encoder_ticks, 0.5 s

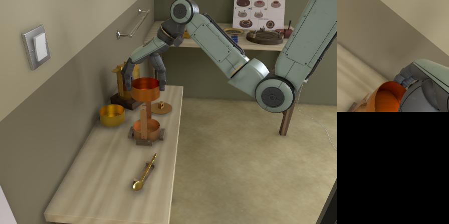R joints 8 8 118 16 -93 -23, 572 1 205, -3 -1 -100, 94 34 -3, 88, tips 19 5 149, 27 112 150, 5 113 150, -16 107 145. Torso joints 755. Camera 161 703 600, 36 -77 -52, -90 -43 1
2144,2138,3385,2230,986,1789,88,19,5,149,27,112,150,5,113,150,-16,107,145,755

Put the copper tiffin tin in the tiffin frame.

2142,2125,3365,2228,1018,1781,74,21,45,144,26,86,150,5,98,149,-16,106,145,755
